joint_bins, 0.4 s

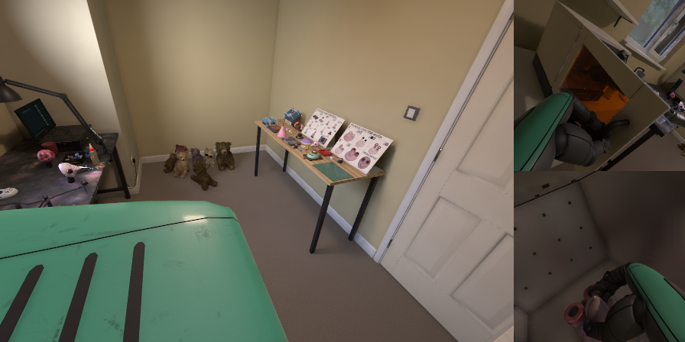R joints 45 9 -36 60 -28 -52 135, 740 -163 95, 78 29 -55, 36 -93 1, 30, tips 16 22 125, 24 66 125, 5 70 126, -10 43 56, -22 42 51. L joints 76 54 -96 74 -10 60 150, 491 138 177, -53 -78 -33, -83 56 -1, 0, tips 15 -38 124, 22 -50 126, 4 -53 124, -13 -55 121, -28 -50 109. Torso joints 283. Base. Camera -72 113 782, -59 -64 -50, -76 65 6

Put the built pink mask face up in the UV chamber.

106 144 133 180 136 106 114 157 127 117 127 128 142 128 129 139 128 128 126 132 128 128 131 128 129 128 130 128 127 128 0 128 128 128 128 128 128 128 128 128 128 128 128 128 128 128 128 128 128 128
